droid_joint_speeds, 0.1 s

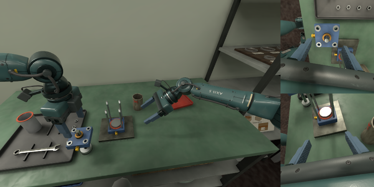R joints 72 46 -84 91 -58 52 -64, 492 -84 94, -1 77 -63, 100 0 -1, 85. L joints 119 44 -117 114 -73 77 141, 406 178 169, -1 1 -100, 98 -21 -1, 75. Torso joints 410. Base. Camera 115 -11 501, 79 -10 -61, -13 -99 0

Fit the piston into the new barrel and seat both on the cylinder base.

[0.00, 0.00, 0.00, 0.00, 0.00, 0.00, 0.00, 0.22, -0.02, 0.00, -0.01, 0.00, -0.03, -0.02, 0.01, 0.68, 0.000, 0.000, 0.000, 0.00]
